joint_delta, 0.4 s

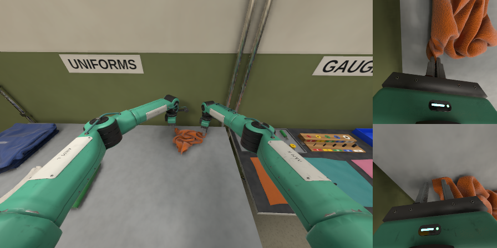R joints 77 5 -91 27 89 -81 -47, 788 -132 814, -8 3 -100, -93 35 8, 34. L joints 79 10 -88 47 -98 84 -50, 767 90 870, 0 1 -100, -100 -3 0, 3. Torso joints 640. Base. Head 0 40. Camera 142 0 1441, 76 0 -65, 0 -100 0

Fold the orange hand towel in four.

R498503500509499499505490 L500500500500500500500497 B500500500
